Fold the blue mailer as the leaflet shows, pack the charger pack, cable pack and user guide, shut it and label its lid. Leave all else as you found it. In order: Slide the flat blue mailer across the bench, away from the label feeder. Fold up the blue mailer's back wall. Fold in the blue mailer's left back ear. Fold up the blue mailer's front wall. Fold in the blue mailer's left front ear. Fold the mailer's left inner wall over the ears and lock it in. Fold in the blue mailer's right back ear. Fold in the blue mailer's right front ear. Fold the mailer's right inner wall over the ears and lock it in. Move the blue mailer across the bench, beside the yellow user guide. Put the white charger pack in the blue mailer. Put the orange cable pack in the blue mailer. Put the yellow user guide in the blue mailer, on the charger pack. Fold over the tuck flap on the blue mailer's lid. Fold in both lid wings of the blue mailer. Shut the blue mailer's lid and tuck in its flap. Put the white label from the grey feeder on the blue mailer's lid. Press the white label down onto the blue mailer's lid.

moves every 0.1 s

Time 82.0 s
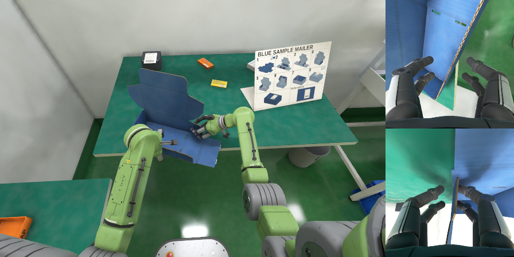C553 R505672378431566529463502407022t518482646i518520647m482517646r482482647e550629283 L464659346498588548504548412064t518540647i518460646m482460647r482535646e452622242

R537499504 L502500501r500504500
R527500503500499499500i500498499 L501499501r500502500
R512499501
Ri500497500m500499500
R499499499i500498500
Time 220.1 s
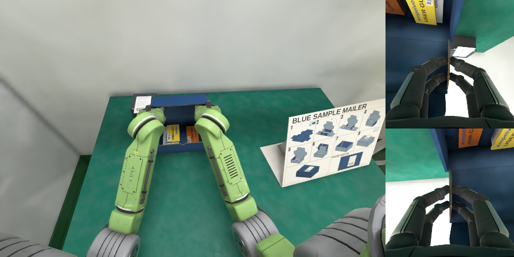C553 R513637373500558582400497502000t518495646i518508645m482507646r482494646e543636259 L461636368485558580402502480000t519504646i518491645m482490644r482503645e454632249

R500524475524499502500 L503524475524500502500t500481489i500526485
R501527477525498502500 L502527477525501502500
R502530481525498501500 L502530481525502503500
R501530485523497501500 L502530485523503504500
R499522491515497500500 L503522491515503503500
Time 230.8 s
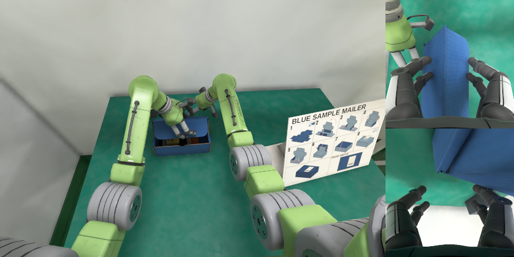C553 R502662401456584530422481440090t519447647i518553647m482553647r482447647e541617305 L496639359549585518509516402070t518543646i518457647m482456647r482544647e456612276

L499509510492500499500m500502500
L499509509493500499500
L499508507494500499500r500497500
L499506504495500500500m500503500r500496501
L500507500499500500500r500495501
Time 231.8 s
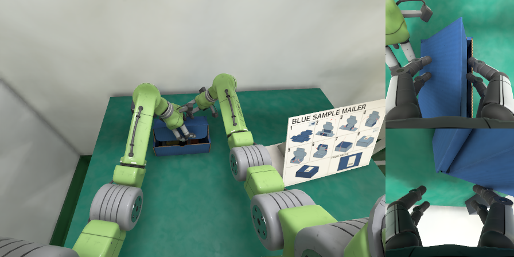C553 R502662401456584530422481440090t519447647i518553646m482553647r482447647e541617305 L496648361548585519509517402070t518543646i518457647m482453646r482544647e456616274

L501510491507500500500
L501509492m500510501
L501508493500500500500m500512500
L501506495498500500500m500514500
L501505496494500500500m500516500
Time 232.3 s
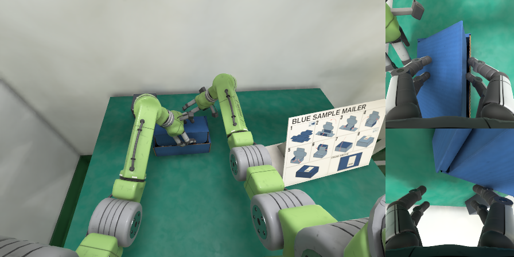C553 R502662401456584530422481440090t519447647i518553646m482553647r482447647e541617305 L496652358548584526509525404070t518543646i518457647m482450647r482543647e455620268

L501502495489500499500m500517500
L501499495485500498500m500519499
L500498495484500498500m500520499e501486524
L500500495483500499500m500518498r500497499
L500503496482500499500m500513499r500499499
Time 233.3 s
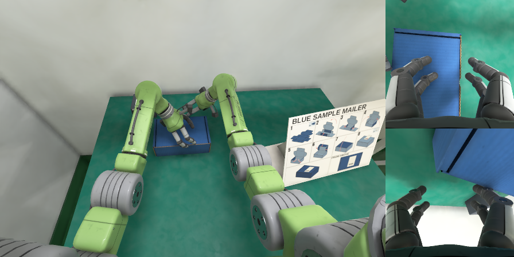C553 R502662400456584530422481440090t519447647i518553646m482553647r482447647e541617305 L496654355550586495509489401070t518543646i518457647m482467646r482542647e456610282

Lm500494501
Lm500492501
Lm500491501
Lm500489501
Lm500488501
Lm500487501
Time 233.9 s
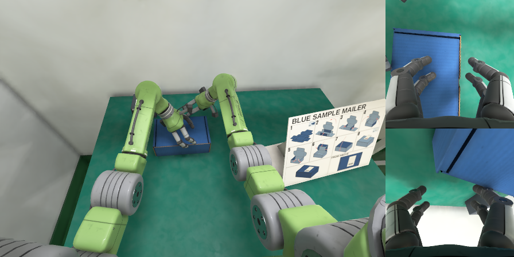C553 R502662401456584530422481440090t519447647i518553646m482553647r482447647e541617305 L496654355550586495509488401070t518543646i518457647m482463646r482543647e456610282

Lm500487500
R500498500 Lm500488500
Lm500488500
hold
R500500499
R500496499 L500498500m500490500
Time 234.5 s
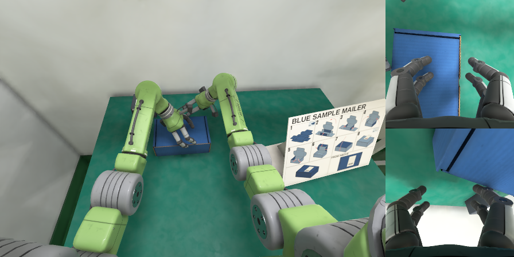C553 R502662401456584530422481440090t519447647i518553646m482553647r482447647e541616306 L496654355550586495509489401070t518543646i518457647m482457646r482543647e456610282

R500477499 L497481501501500501500
R501457498499501499500 L491463502505499502500t500497500i500503500m500500501r500497500
R506450493497507499500 L477464506513497506500t500491500i500508500m500511500r500492500
R512457486493514499500t500503500i500496500m500498500r500503500 L463480508520496511500t500488500i500512500r500488500
R517473482490520500500t500508500i500491500m500492500r500509500 L456493509523496513500t500488500i500512500m500511500r500488500
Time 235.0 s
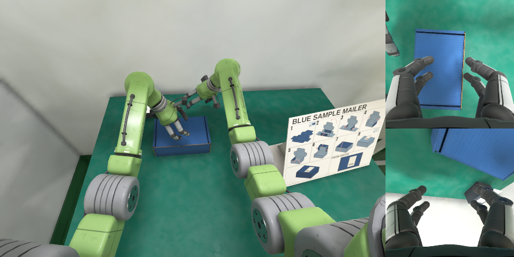C553 R505645398460586531417479449089t519447647i518552646m482553647r482448646e541612305 L487642358543590510513505401056t518536647i518463647m482458647r482537647e454609277

R519485481488524500500t500512500i500487501m500489500r500512500 L456497510524496514500t500488500i500512500m500512500r500488500
R521495480486525499500i500487500m500489500r500512500 L455501512524495514500t500495500i500507500m500512500r500494500
R521496481486525499500t500506500i500488500m500489500r500512500 L455500513524495514500t500495500i500506500m500512500r500495500
R521497481487525499500t500504500i500488500m500488500r500512500 L455501512524495514500i500503499m500502499r500497499
R521496480487526499500t500504500i500488500m500488500r500512500 L456501511524495514500t500490497i500513496m500510497r500487496
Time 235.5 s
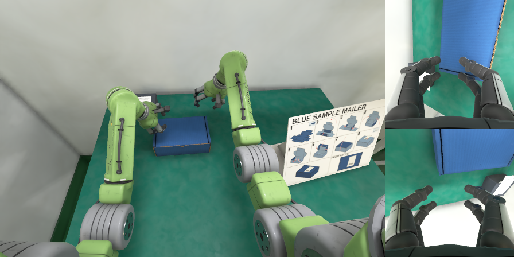C553 R514640390472592527404474488061t519459647i518536646m482539647r482463647e542610301 L466642364522586546514544411035t518525647i518474647m482472647r482526647e451621264

R521496480487526499500t500509500i500488500m500488500r500512500 L456501511524495514500t500499500i500502500m500504500r500497500
R521496480487525499500t500512500i500488500m500487500r500512500 L456502513524495514500t500496499i500507499m500508499r500494499
R521496481487525499500t500512500i500488500m500487500r500512500 L459510519523496513500t500504502i500496502m500500502r500504502
R521496481487525499500t500512500i500495500m500492500r500505500 L464520526520496512500t500502501m500500501
R521497481487525499500t500512500i500495500m500494500r500505500 L477530532513497508500
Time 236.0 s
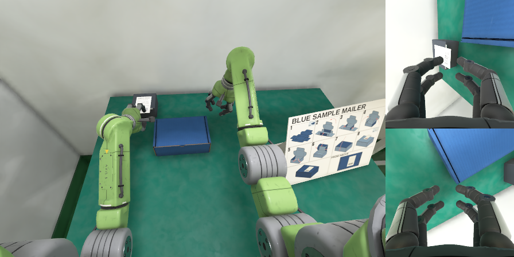C553 R527638379484598515411479541027t519475647i518518647m482520647r482481647e544604299 L442645375498562579505579439027t518522647i518479646m482477647r482521646e450633253

R521496481487525499500t500503499i500495499m500494498r500505499e506486499 L489535533e498512518
R521496481487525499500t500508497i500484495m500484495r500516495 L498525522
R521496481487525499500t500501500i500499500m500499500r500501500 L500510509
R521495480487525499500t500508498i500493497m500493497r500507497e508473497 Le500499502
R520495480488524499500t500498501i500507502m500507502r500494502
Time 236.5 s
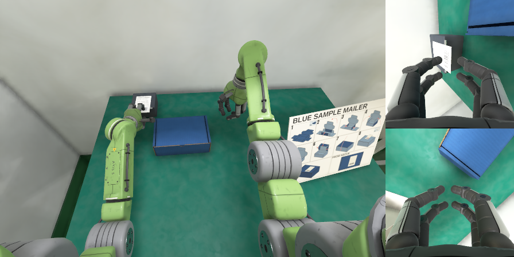C553 R537636369488599498438494579011t519484646i518511645m482511645r482488645e548595296 L439654384495558582503582442029t518522647i518478647m482477647r482522646e449635257

R513497487492515499500t500500501i500505502
R505500495
R501500500499501500500r500497501 L500501500
R500499500
hold
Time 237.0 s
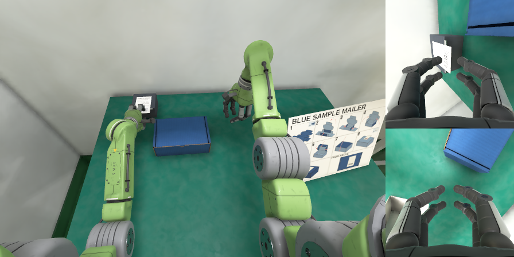C553 R541637366488599493450500587015t519484647i518515647m482516646r482484646e549591295 L439655384495558582503582443029t518522647i518478647m482477647r482522646e449636258

L500499499
L499503504
L498508510
L498511513
L498510514
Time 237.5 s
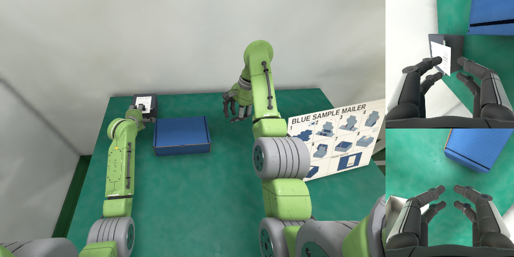C553 R541636367488599493450500587015t519484647i518515647m482516646r482484646e549591296 L439658388495558582503582442029t518522647i518478647m482477647r482522646e449636261

L498508515
L499505514
L500502508
L500500502
hold
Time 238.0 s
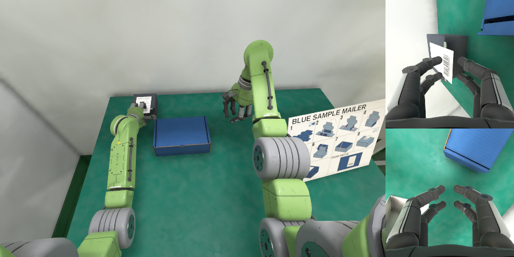C553 R541636366488599493450500587015t519484647i518515647m482516646r482484646e549591295 L438661393495558582503582443029t518522647i518478647m482477647r482522646e449635266

Lt500497500i500503500m500503500r500498500
Lt500495500i500505500m500505500r500496500
Lt500495500i500505500m500505500r500495500
Lt500495500i500505500m500505500r500495500
Lt500495500i500505500m500505500r500495500
Lt500495500i500505500m500505500r500495500
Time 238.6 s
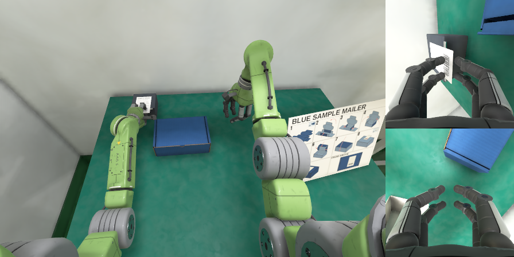C553 R541636366488599493450500587015t519484647i518515647m482516646r482484646e549591295 L438661394495558582503582443017t518516647i518483647m482483647r482517646e448635266

Lt500495500i500505500m500505500r500495500
Lt500495500i500505500m500505500r500495500
Lt500495500i500505500m500505500r500495500
Lt500495500i500505500m500506500r500495500
Lt500495500i500505500m500506500r500495500
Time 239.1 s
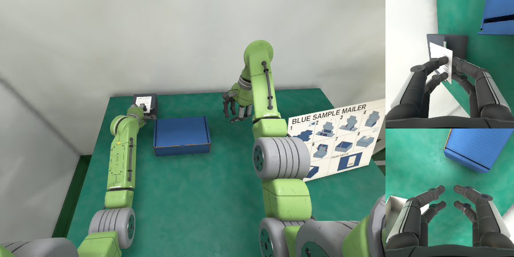C553 R541636366488599493450500587015t519484647i518515647m482516646r482484646e549591295 L438661393495558582503582443002t518508647i518490647m482490647r482510647e448635266

Lt500499500i500501500m500501500r500495500
Lt500498499i500503499m500503499r500498500
Lt500494496i500510495m500510495r500493496
Lt500490495i500516492m500516492r500487493
Lt500488494i500519490m500519490r500484491
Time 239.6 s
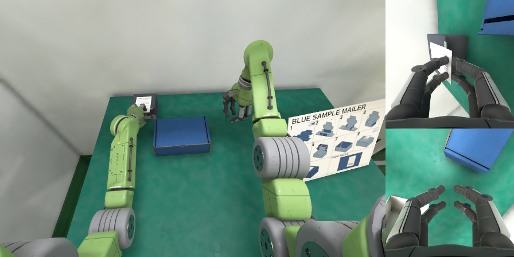C553 R541636367488599493450500587015t519484647i518515647m482516646r482484646e549591296 L438661394495557582503582443000t518507646i518492647m482492647r482507646e448635266

Li500518492m500518491r500485493
hold
hold
hold
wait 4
L500491499
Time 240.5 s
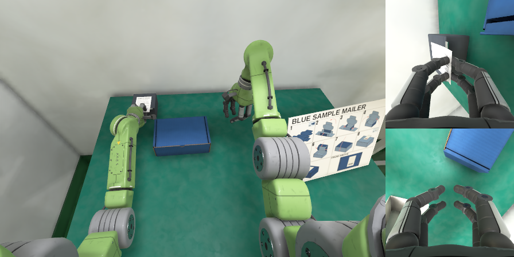C553 R541636367488599493450500587015t519484647i518515647m482516646r482484646e549591296 L438660394495557582503582443000t518506646i518493646m482493646r482506645e448635266

L500479499
L500472499
L500471498
L500470499
L500470500
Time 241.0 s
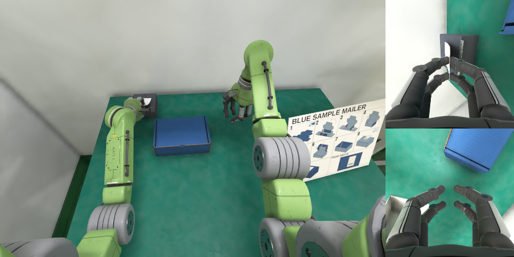C553 R541636366488599493450500587015t519484647i518515647m482516646r482484646e549591295 L438648394495557582503582443000t518505645i518493646m482494646r482505645e448632268

L500471500
L500473500
L500482500
hold
hold
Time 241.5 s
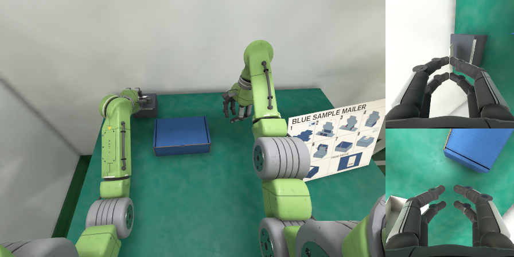C553 R541636366488599493450500587015t519484647i518515647m482516646r482484646e549591295 L438638394495558582503582443000t518505645i518493646m482494646r482505645e448629271

hold
hold
hold
L500500499
hold
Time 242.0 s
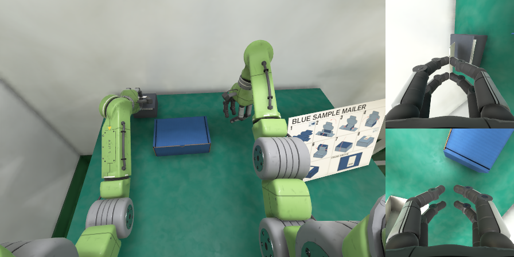C553 R541636366488599493450500587015t519484647i518515647m482516646r482484646e549591295 L438638394495558582503582443000t518505645i518493646m482494646r482505645e448629271

L500500499
hold
hold
R489503514502500498500t500501500i500499500m500499500r500501500 L518498488t500492496i500517491
R478505529503500496500t500504499i500494498m500496499r500504499 L537497476501499500500
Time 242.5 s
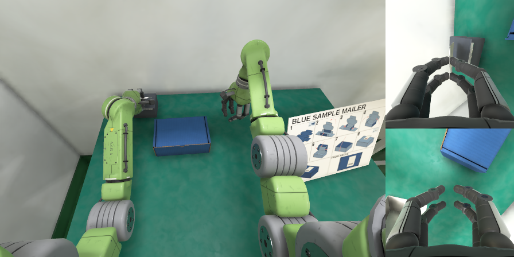C553 R538637370490599494450500587015t519484647i518515647m482516646r482484646e548591297 L443638391495557582503582443000t518505645i518494646m482494646r482505645e449629269

R471506536504500495500t500501500i500499500m500499500r500501500 L547496470
R473505534504500495500i500501500 L547496471500499500500
R482503522m500501501 L547496471
L547496470
L548495469
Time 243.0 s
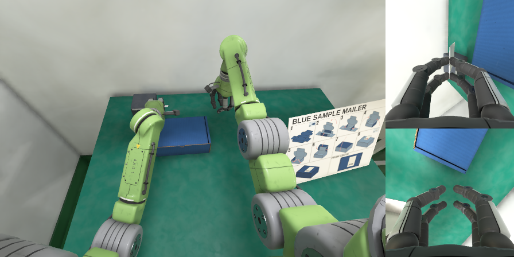C553 R530639382495600497450500587014t519485646i518515647m482515647r482486646e542590308 L467636377493557582504582443000t518505646i518494646m482494646r482505645e455632257

L548495470
R500499498501500500500 L547496471
L546498472500499500500
L541504476
L535511480
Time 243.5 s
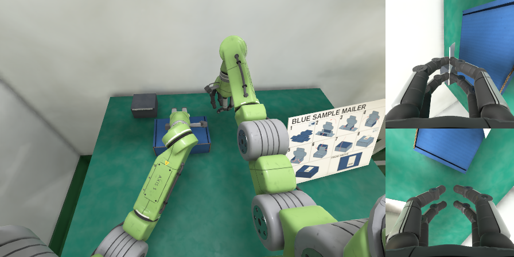C553 R529639382495600498450500587014t519485647i518515647m482515647r482486646e542591308 L489636364492557582505582443000t518505646i518494646m482494646r482505645e458632251

L521510488
hold
hold
hold
hold
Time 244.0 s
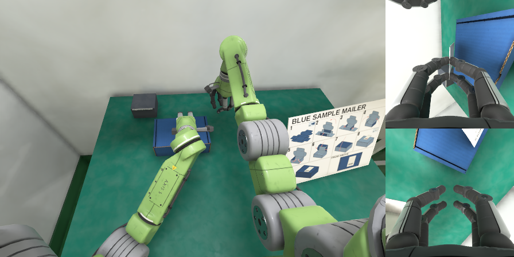C553 R529639382495600498450499587014t519485647i518515647m482515647r482486646e542591308 L493638362493557582505582443000t518505646i518494646m482494646r482505645e459632251

R500500499 L499506498
R496500499 L499513497500500499500
R478503497 L500516494
R458506494 L500515492
R446509493 L500514490
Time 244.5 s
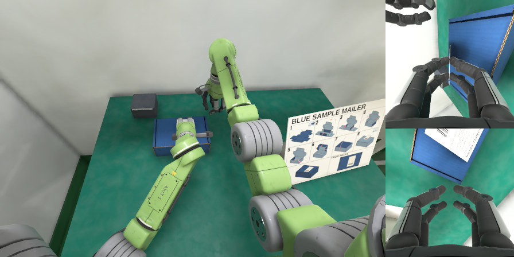C553 R518641381495600498450500587014t519485647i518515647m482515647r482485646e538591307 L493645360493557582505582443000t518505646i518494646m482494646r482505645e457634248

R445509493e474503502 L500514490e497501495
R445509493500500500500e473502503 L500515491
R448511492e474502502 L500515492e498503496
R461522490 L501516494
R475533489 L501514495
